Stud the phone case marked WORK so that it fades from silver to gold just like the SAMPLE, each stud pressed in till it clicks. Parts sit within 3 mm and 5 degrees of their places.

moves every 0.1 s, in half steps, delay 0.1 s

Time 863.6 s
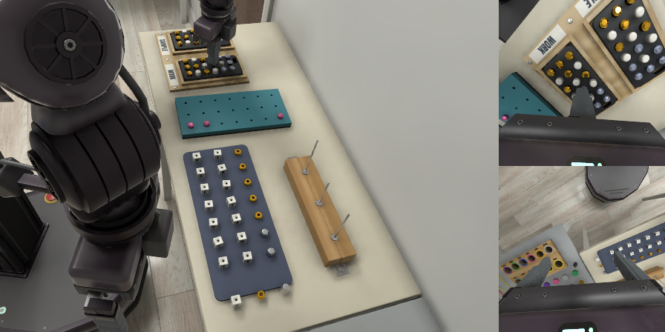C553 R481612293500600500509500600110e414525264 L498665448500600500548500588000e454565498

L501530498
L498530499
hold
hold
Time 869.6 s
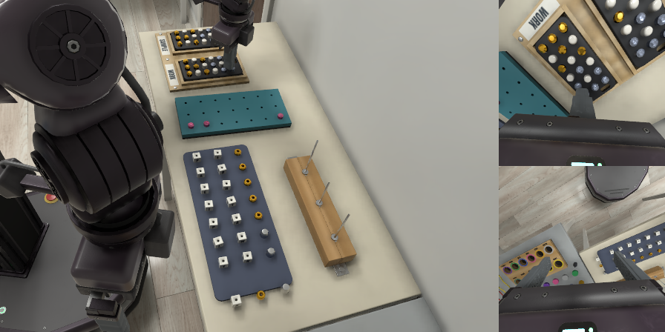C553 R481613293500600500509500600110e414525264 L508665445500600500548500588000e461565493

L497520501
L497528501
L497530501
hold
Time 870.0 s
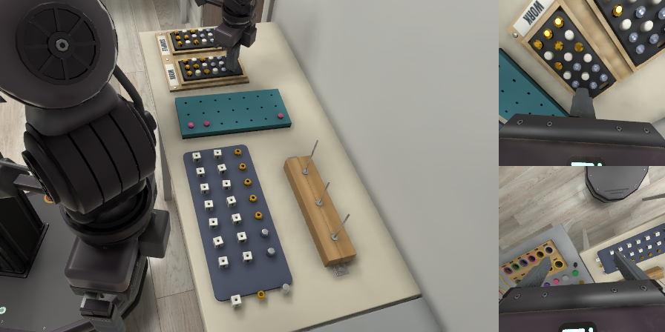C553 R480612293500600500509500600110e414525264 L509666445501600500548500588000e462566492

hold
hold
L497510503e502496501
L495492507
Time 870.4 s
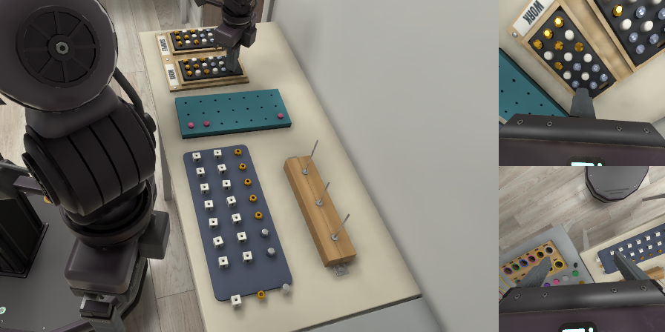C553 R480613293500600500509500600110e414525265 L509667445500600501548499588000e462566492

L491488522
L486490535
L485498527
L492508510
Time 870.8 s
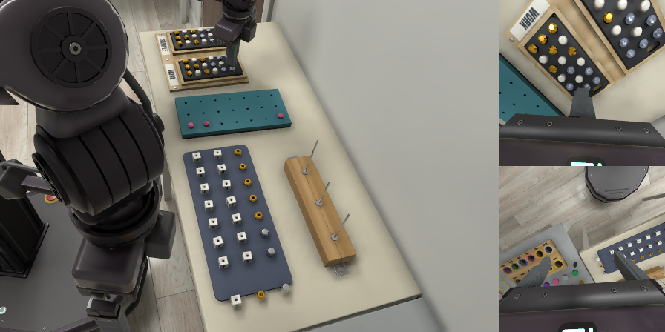C553 R482613293500600500509500600110e414525264 L509665448499600500548500588000e459565495

L499522502
L503530499
L502528501
hold
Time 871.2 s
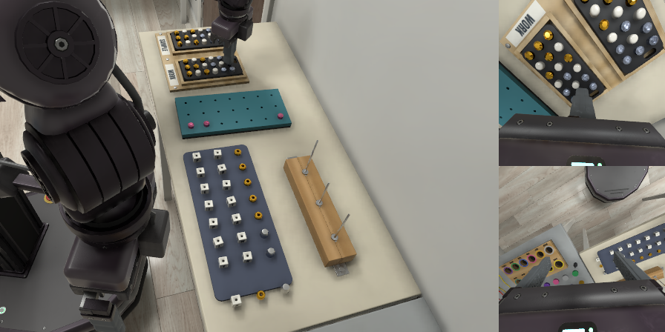C553 R480612293500600500509500600110e414525264 L507666451500600500548500588000e458565495

hold
L499528502
L499526502
L499510502
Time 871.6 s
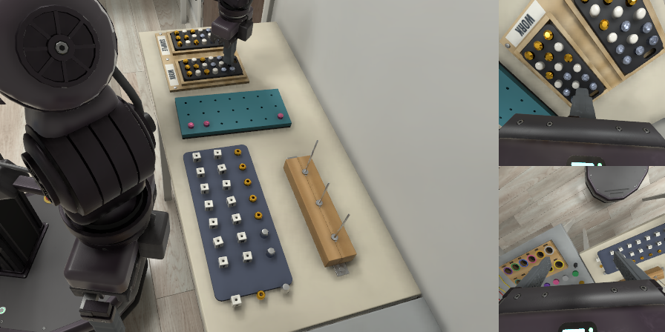C553 R480613293500600500509500600110e415525265 L507667451500600500548500588000e458566495

L499492504
L495488519
L486492535
L485500528
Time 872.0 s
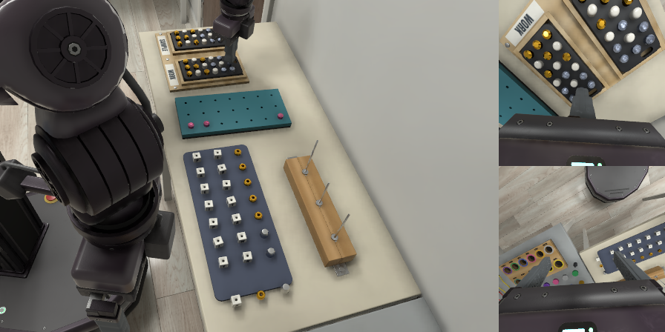C553 R482613293500600500509500600110e414525265 L508666452499600500548500588000e457565496

L494508510
L500520500
L501528498e513502490
L500530500
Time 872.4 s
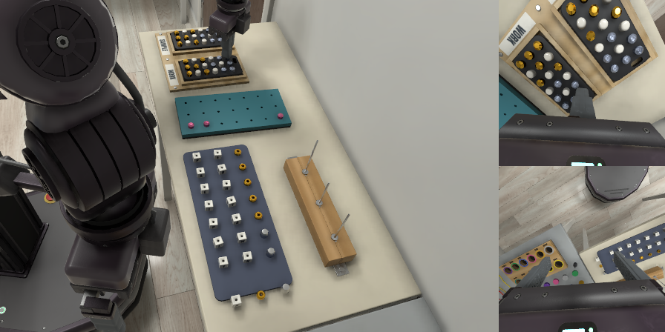C553 R480612293500600500509500600110e414525264 L506666456500600500548500588000e454566498

hold
hold
hold
L498502499
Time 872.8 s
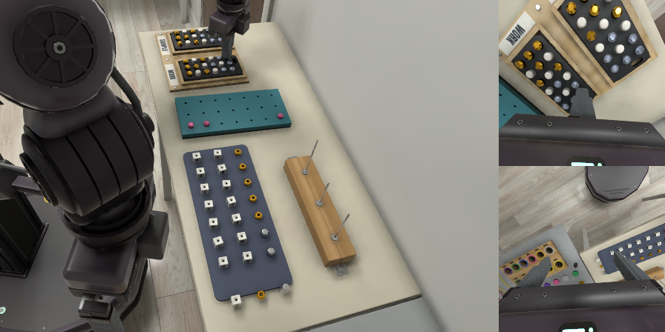C553 R480613293500600500509500600110e415525265 L506667456500600501548499588000e455565497

L496476499497500501540
L479456488498500499540
L457444479501500498540
L442440473501500498540
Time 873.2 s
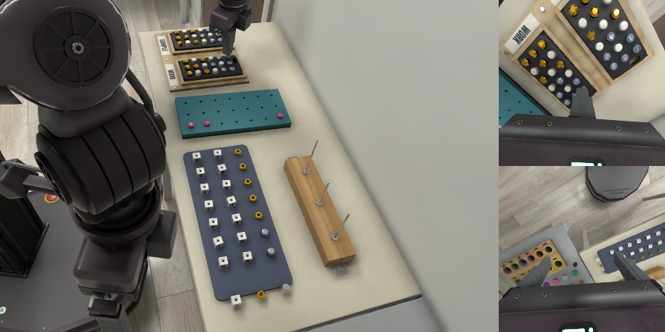C553 R482613293499600500509500600110e414525265 L505662455499600500548501588000e453564499

L439440470500500500540
L443442469499500502540e484482509
L447446471499500502540e487472506
L452454475500500500540e488468504
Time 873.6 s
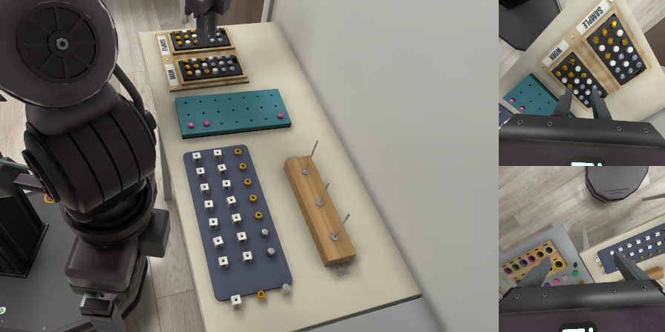C553 R480612293500600500509500600110e414525264 L492649449500600500548500588039e447561503

L460462480500500500540e494472498
L476478489499500502540
L491494496499500502527
hold
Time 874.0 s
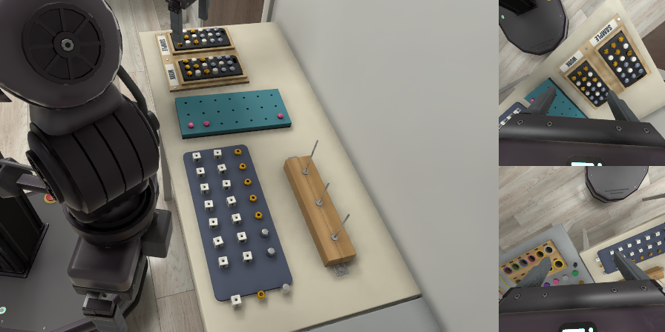C553 R481613293500600500509500600110e414525264 L485641445501600500548500588089e444556503

hold
hold
hold
hold
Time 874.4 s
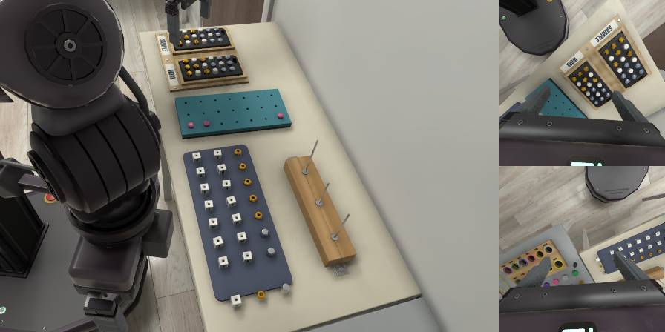C553 R481613293500600500509500600110e414525264 L485641444500600500548500588109e444556503

hold
hold
hold
hold
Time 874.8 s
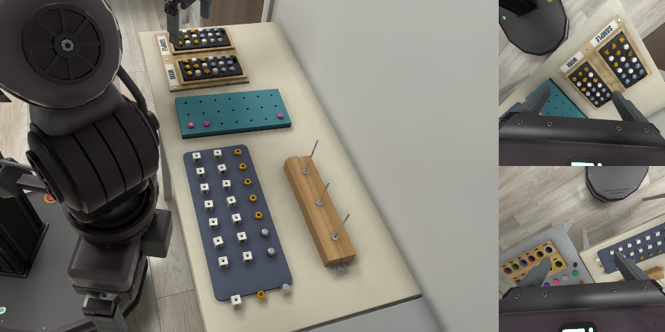C553 R481613293500600500509500600110e414525264 L484641444500600500548500588109e444556503

hold
hold
hold
hold
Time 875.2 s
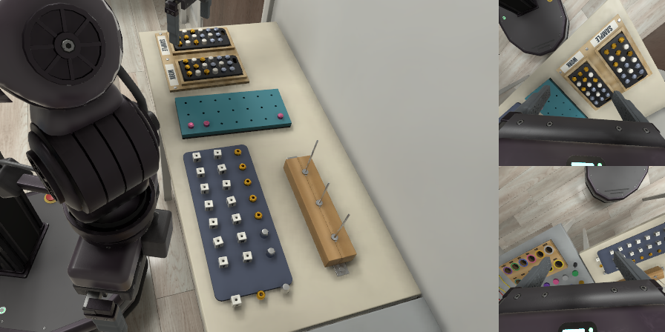C553 R481613293500600500509500600110e414525264 L484641444500600500548500588109e444556503

done
